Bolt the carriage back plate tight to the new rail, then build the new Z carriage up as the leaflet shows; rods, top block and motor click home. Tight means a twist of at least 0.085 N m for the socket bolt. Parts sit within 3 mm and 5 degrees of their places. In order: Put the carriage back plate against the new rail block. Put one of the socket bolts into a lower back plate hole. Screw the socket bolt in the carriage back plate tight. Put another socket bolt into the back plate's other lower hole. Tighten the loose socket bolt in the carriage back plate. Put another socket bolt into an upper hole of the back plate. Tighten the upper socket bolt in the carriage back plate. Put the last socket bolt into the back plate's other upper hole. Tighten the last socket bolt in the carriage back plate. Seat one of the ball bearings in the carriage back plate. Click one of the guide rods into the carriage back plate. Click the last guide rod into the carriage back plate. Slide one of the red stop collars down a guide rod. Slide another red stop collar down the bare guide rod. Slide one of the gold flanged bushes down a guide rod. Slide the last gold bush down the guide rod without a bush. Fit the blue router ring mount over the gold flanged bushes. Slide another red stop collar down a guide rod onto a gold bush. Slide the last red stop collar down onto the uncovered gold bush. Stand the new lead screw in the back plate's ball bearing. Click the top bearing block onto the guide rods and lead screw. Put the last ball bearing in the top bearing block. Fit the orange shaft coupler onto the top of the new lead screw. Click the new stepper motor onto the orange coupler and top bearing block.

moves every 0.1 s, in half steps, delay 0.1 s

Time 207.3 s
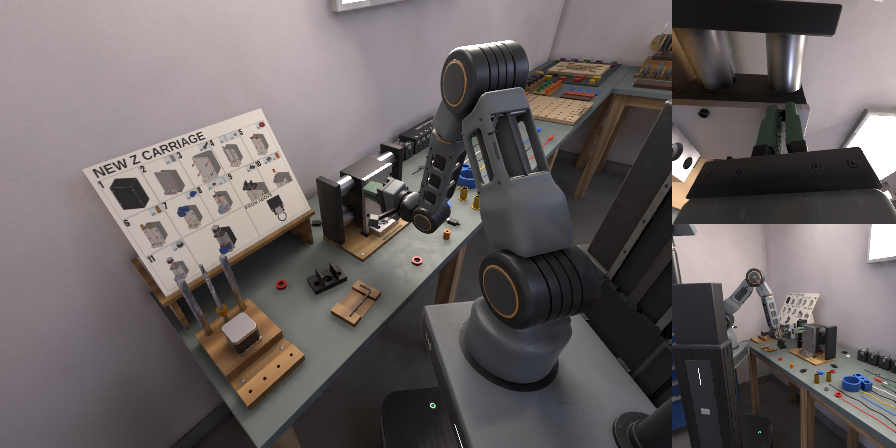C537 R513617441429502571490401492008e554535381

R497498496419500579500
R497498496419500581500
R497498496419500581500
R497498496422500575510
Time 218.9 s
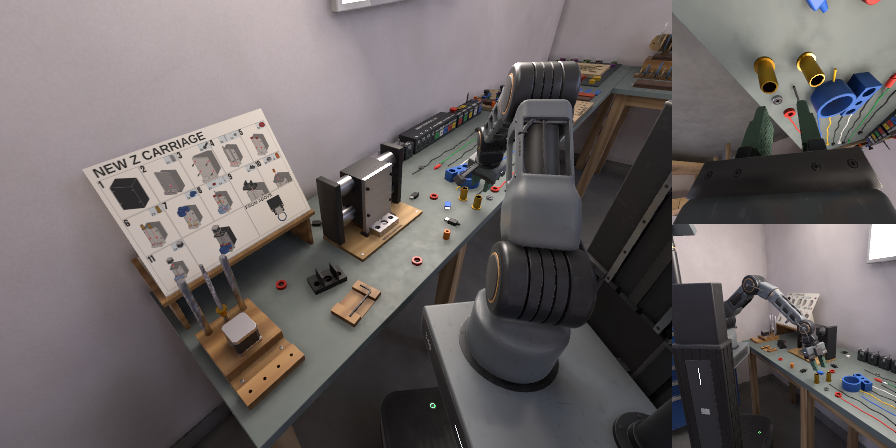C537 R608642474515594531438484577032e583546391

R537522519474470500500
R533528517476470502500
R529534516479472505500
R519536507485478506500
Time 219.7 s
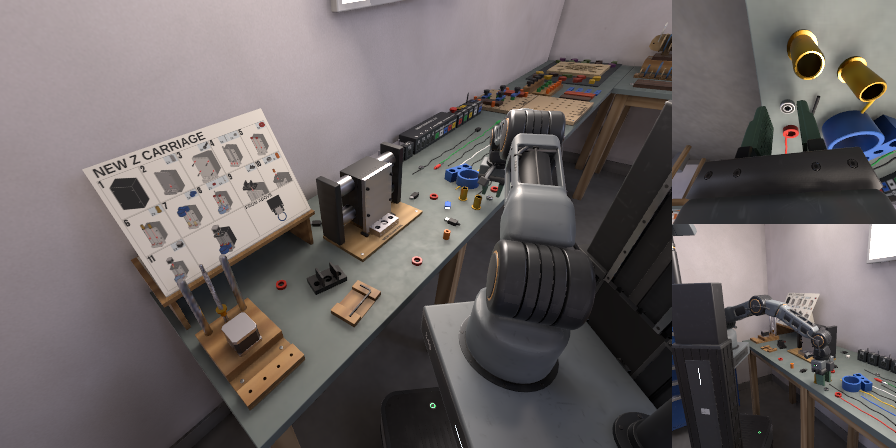C537 R619653478505600507415501553032e591569401

hold
R498514500
R494530499502502500500
R494536499
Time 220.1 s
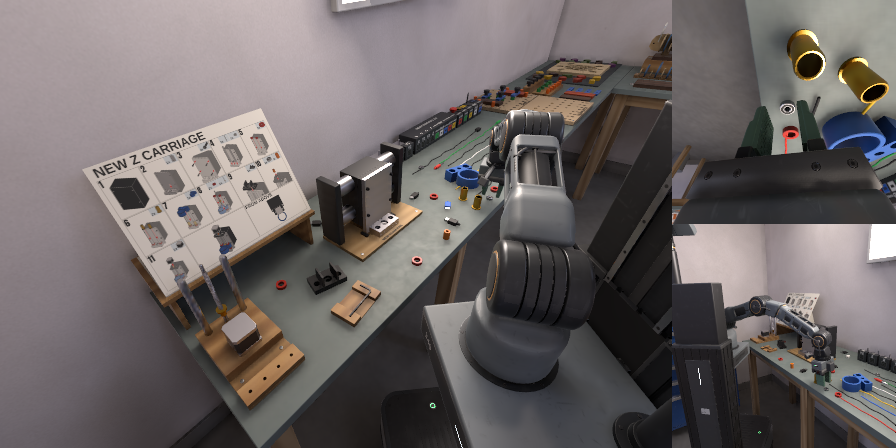C537 R618654478505600507416501554032e591570401

R496530501
R498518500
hold
hold
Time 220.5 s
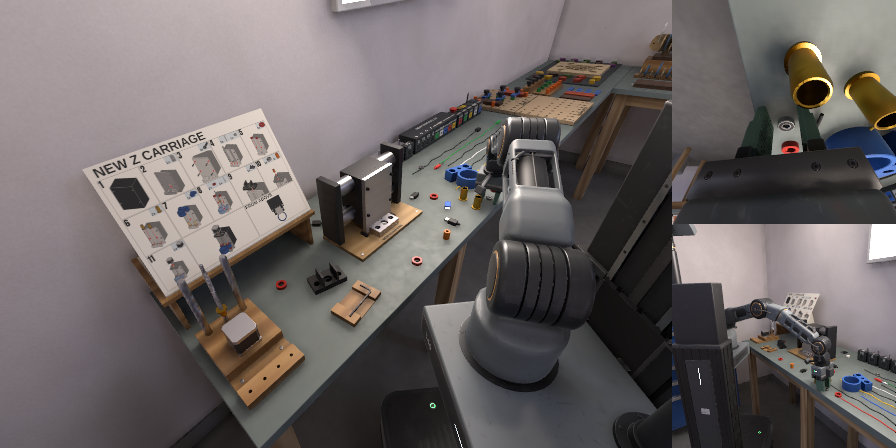C537 R618660478505600507416500554032e590573402

R500500500500500502497
hold
R500500500500500500500
R500500500500500498497
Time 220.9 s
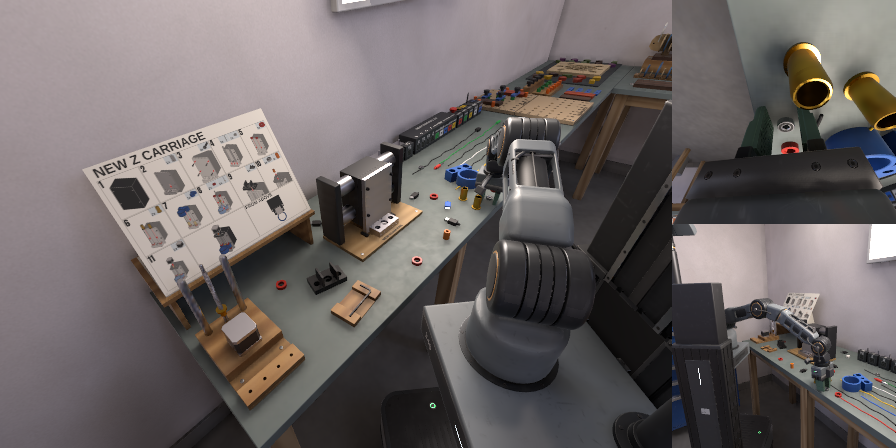C537 R617660478504600507416500554030e591573402

hold
R500500500500500500497
hold
R500500500500500500497
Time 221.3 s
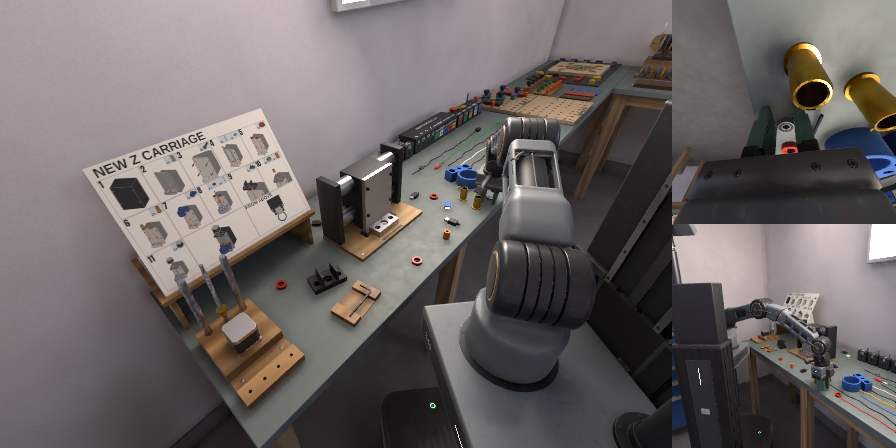C537 R617660478505600507416500554024e591573402

hold
R500500500500500500497
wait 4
R498472500500494500500
R492442499502488500500
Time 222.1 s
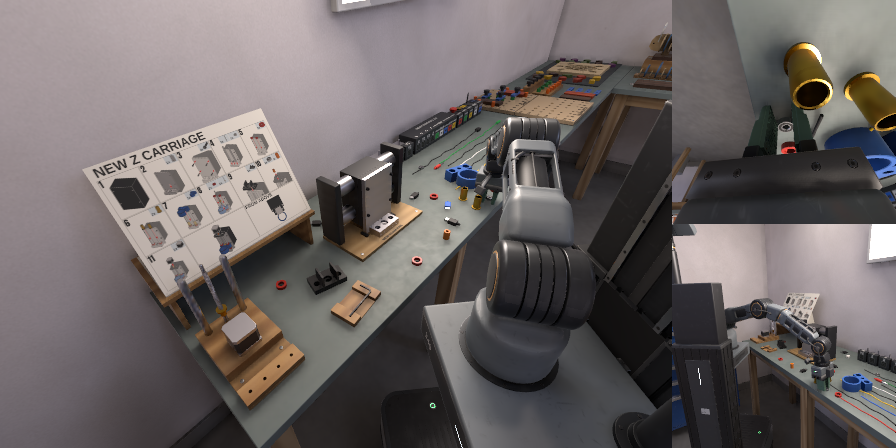C537 R617660478505600507416500554021e590571402

R471420494502478500500
R448420488502468502500
R426436481502462502500
R415460473504462499500
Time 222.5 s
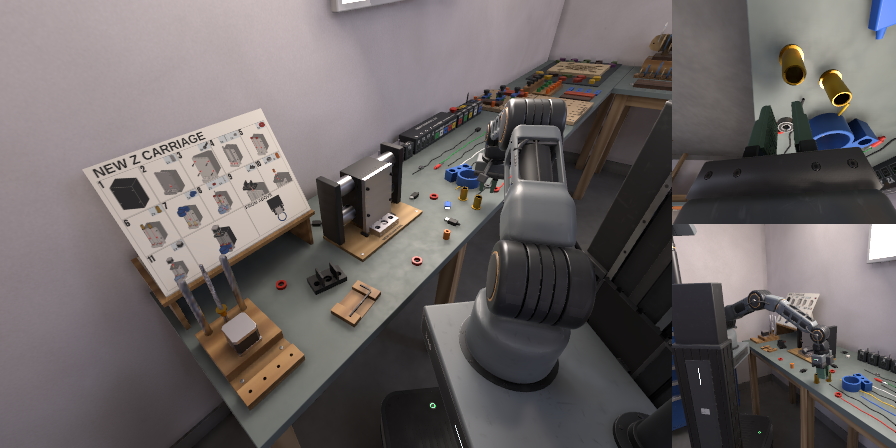C537 R612646477503599510409499541021e587560398

R408480470504462499500
R406488468502462502500
R410494465502462502500
R411498463502464502500
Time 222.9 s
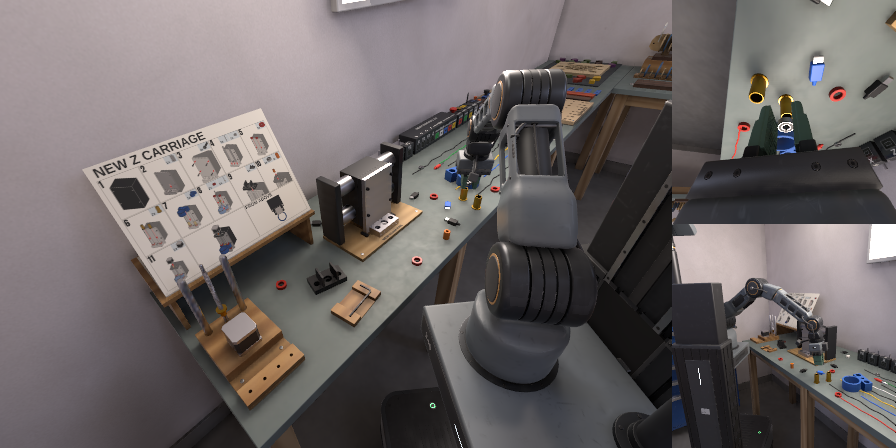C537 R590640470499599513401498510021e577545391

R417502462502464500500
R419502462504462499500
R421502461504462501500
R421502461502462502500
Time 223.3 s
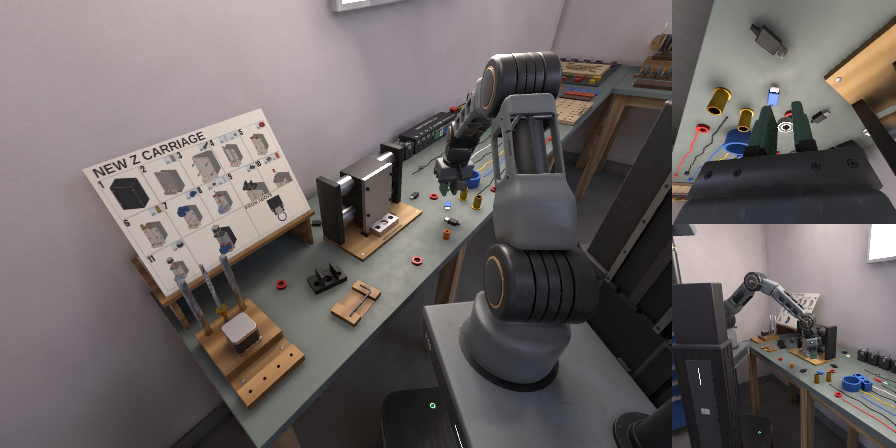C537 R575640463496599515401498486021e571540388

R420504464502462502500
R416506464504462501500
R409508461504464501500
R405512458502464500500
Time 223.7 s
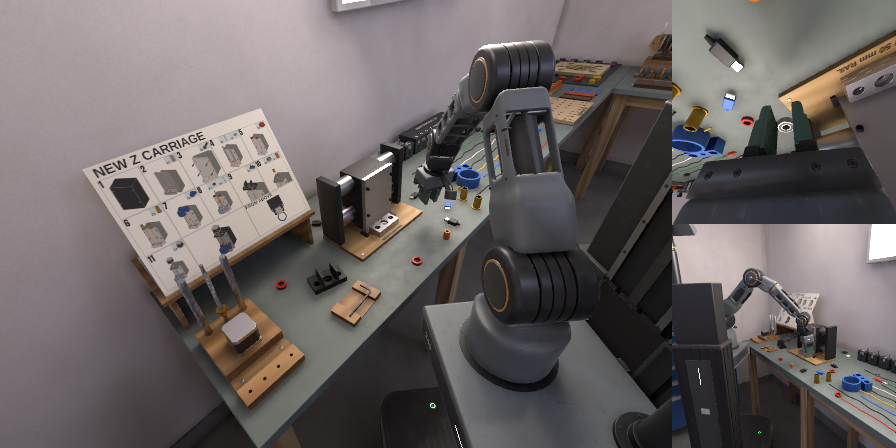C537 R558641455491598516409498459021e564536383

R402518454502462500500
R408520455504464501500
R428524465502472502500
R450526475502480502500
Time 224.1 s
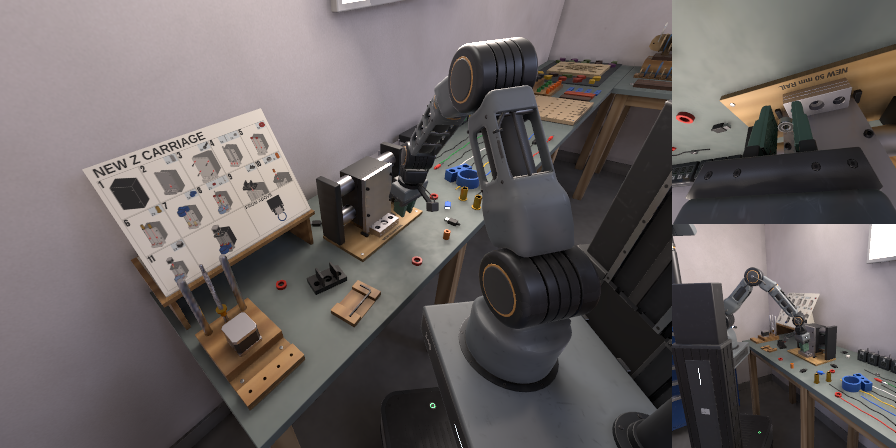C537 R535645445487598515425500434021e554534381

R474520488500488500500
hold
R500500500
hold
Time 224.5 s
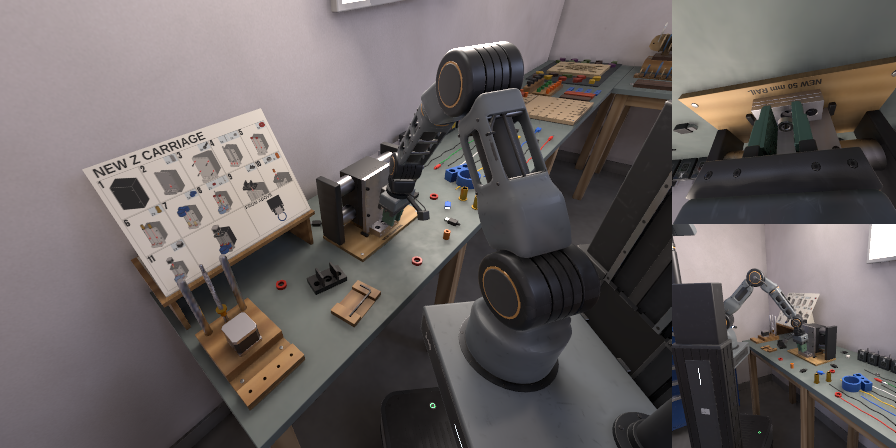C537 R531648443486598515430500429021e552535381

R500500500
R494506503
R488514504500502502500
R488518504
R494516501
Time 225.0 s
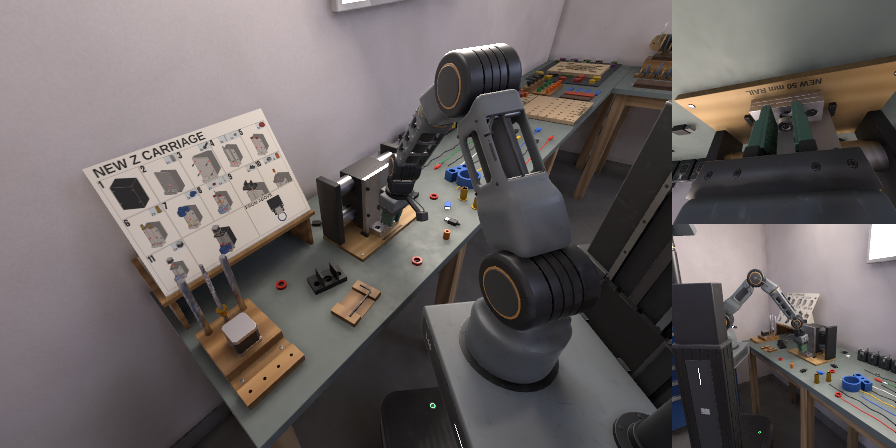C537 R529649443485598515429500429021e552536382

R498510500
hold
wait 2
R498500502500500500507
hold
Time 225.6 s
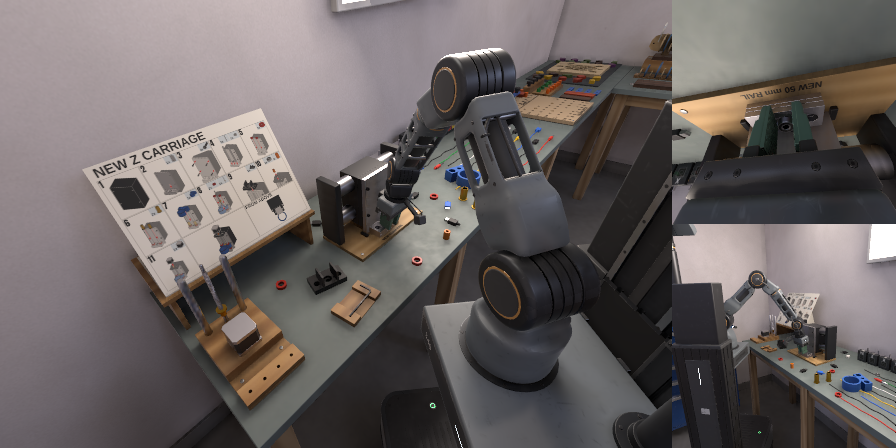C537 R529651443485598515429500429021e551538383

hold
hold
hold
hold
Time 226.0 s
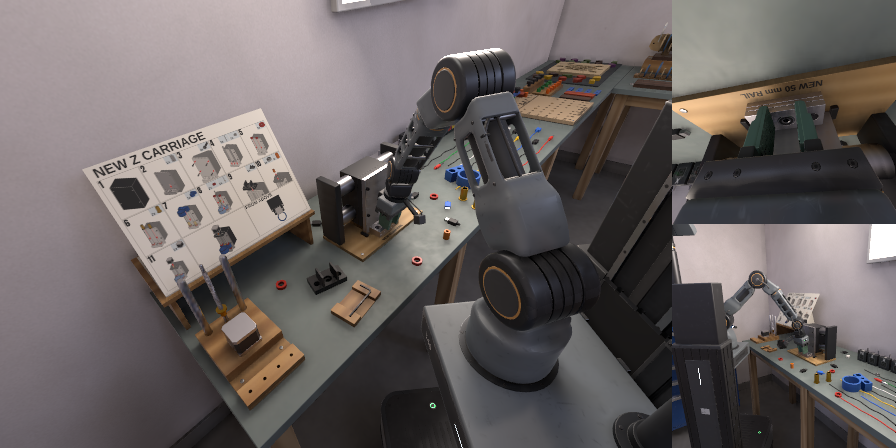C537 R529651444485598515429500429028e551538384

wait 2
R502486486
R502470471
R484460450
R461460433
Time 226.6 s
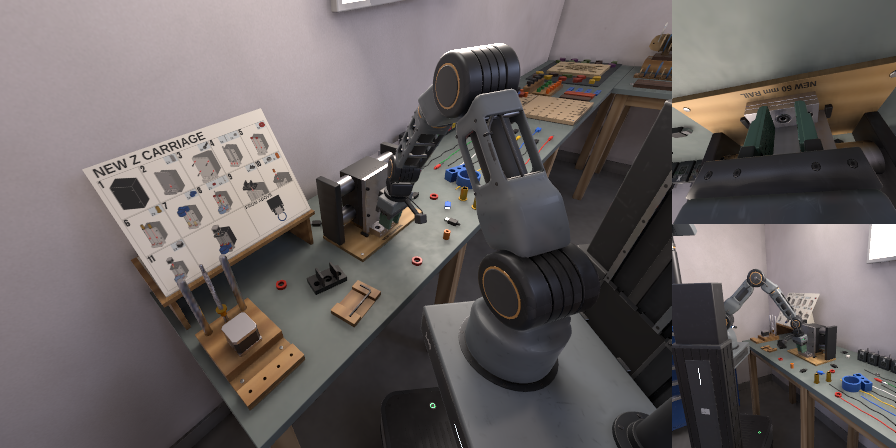C537 R529647440485598515429500430028e551533378

R444460426
R436460427
R431462430498500498500
R427462434495500497500
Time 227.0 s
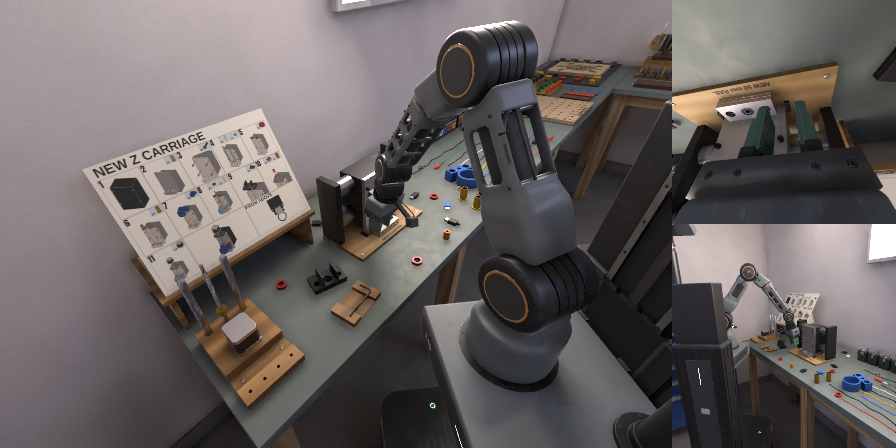C537 R518640426485598515429500430028e549527368

R423458443493498497500
R419452450493498497500
R422442455495500497500
R429436456495500495497
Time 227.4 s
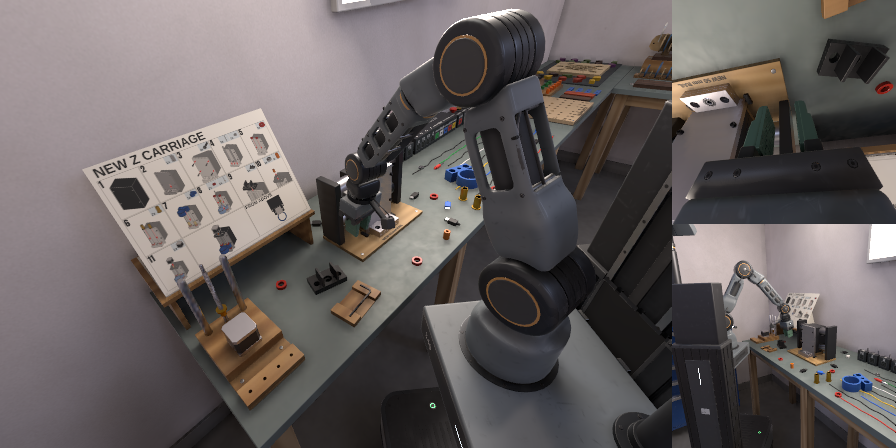C537 R500629413488599512429500429028e545523356

R430438452495500495500
R427446446493500497500
R422456441493500497500
R418464442495500495500
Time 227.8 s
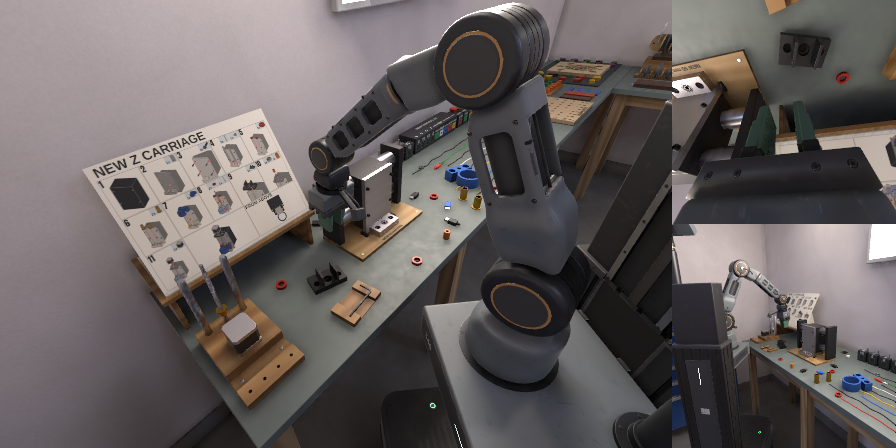C537 R485617402492599508429500429025e542521351

R416470442495500495500
R414472442495500497500
R414474442493500497500
R414478442493500497500
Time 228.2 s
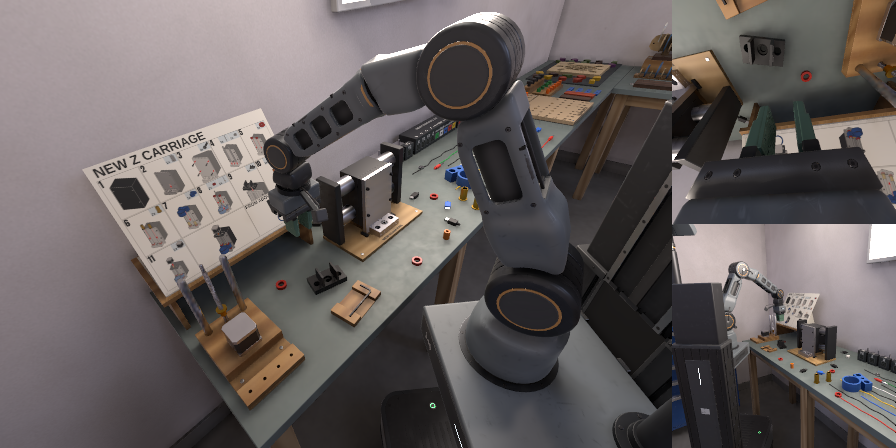C537 R467610390495600505429500429025e534524349

R412480443495498497500
R412480443495498497500
R412484443495500497500
R415488446
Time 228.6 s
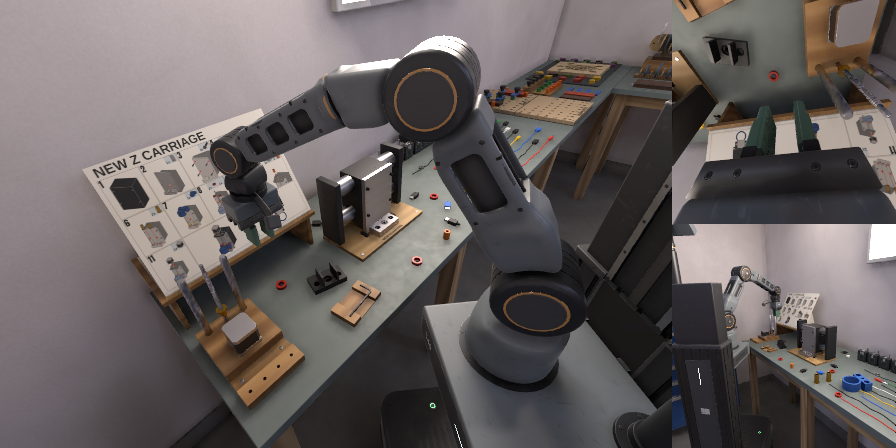C537 R451606380498600502430500429025e526528347

R431498458498500498500
R451506471
R474508486
hold
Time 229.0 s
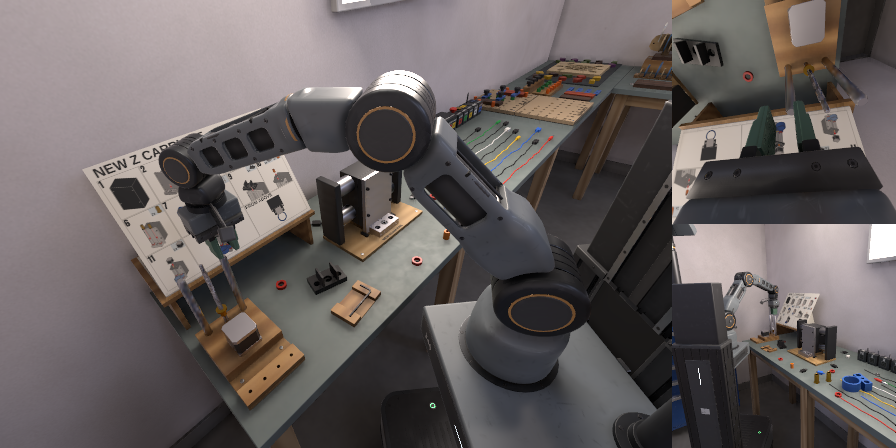C537 R435606370500600500429500429025e514537346

hold
hold
R500516502
R500534502
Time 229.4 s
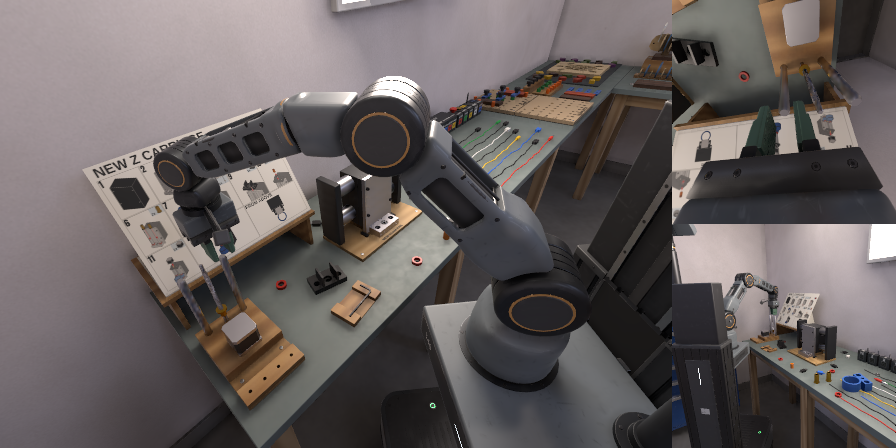C537 R435606370500600500429500429025e514537346

R502550502
R502554500
R500548500
R498540500
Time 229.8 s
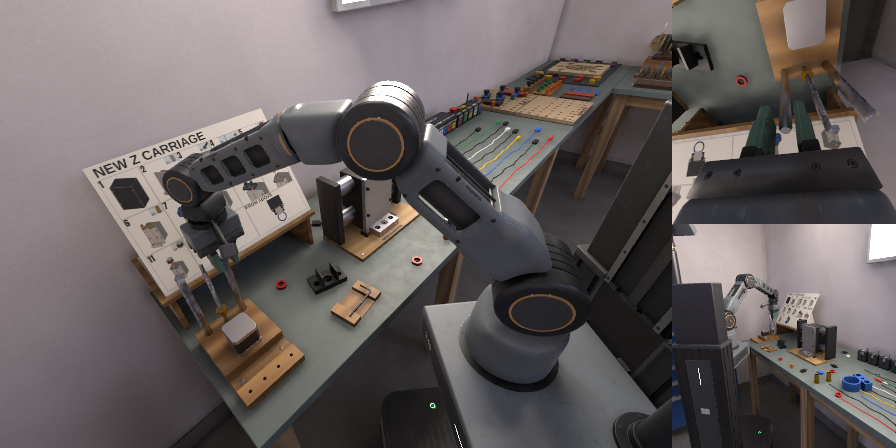C537 R435615370500600500429500429025e512539347

R500522500
hold
hold
R500500500
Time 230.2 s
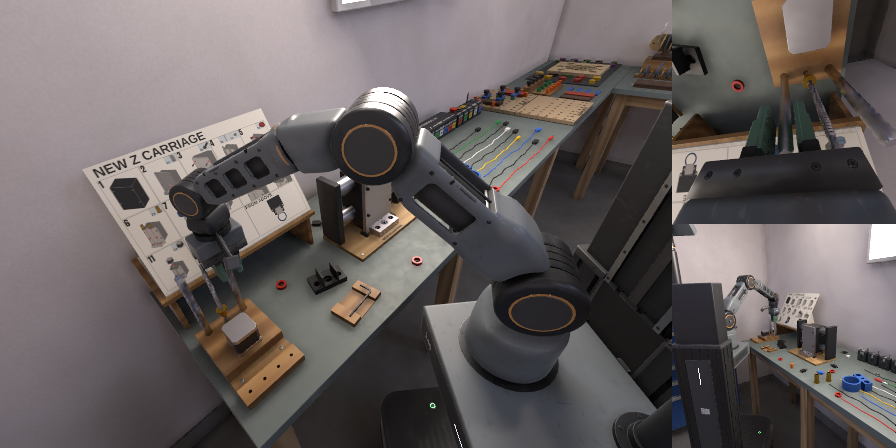C537 R435620370500600500429500429025e511540347

R500500500500500500475
hold
hold
hold
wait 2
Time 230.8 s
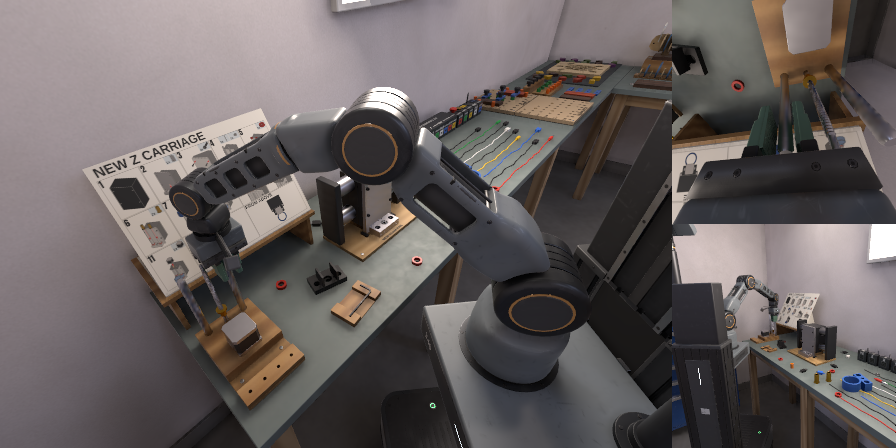C537 R435620370500600500429500429018e511540347

hold
hold
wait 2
R500472500
R502448502
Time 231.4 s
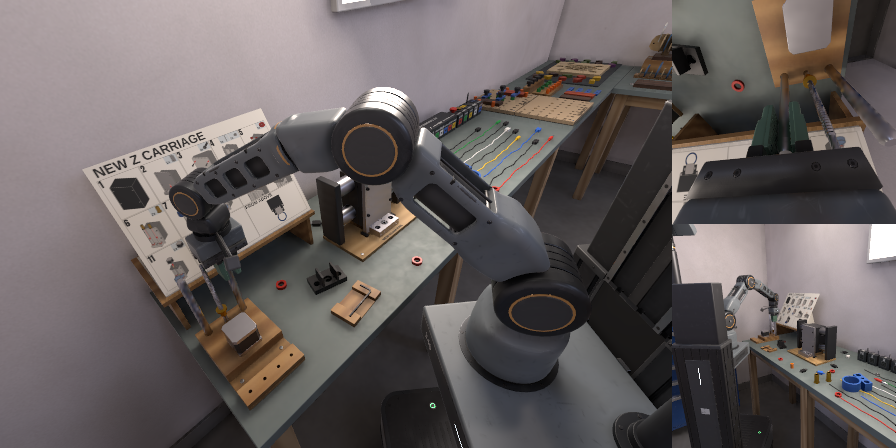C537 R435620370500600500429500429016e511540347

R518442513
R537456529
R562468547
R581478556
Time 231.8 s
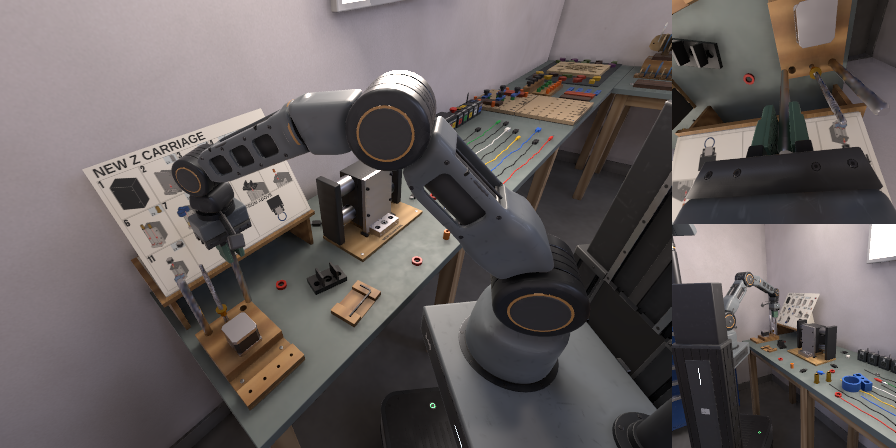C537 R442609376500600500429500429016e519534348

R591484563
R591486565
R589488565
R591488565
